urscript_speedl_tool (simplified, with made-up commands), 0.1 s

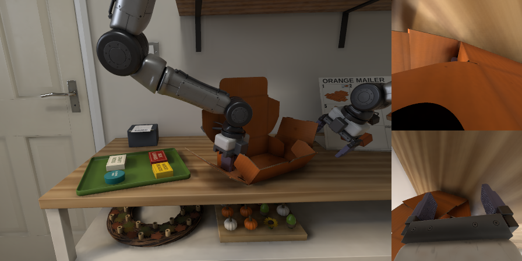R 415 210 654, -26 84 48, 40 55 -74, 94. L 93 270 617, -11 99 13, 79 1 61, 3. Base. Camera 288, -1 25 97, 100 3 0

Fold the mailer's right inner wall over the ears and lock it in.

right: speedl(in_tool([-0.201, -0.012, -0.006, 0.30, 0.00, 0.00]), a=5)
right: rq_move(0)
left: speedl(in_tool([0.000, 0.000, 0.000, 0.00, 0.00, 0.00]), a=5)
left: rq_move(244)
set_base([0.000, 0.000, 0.00])
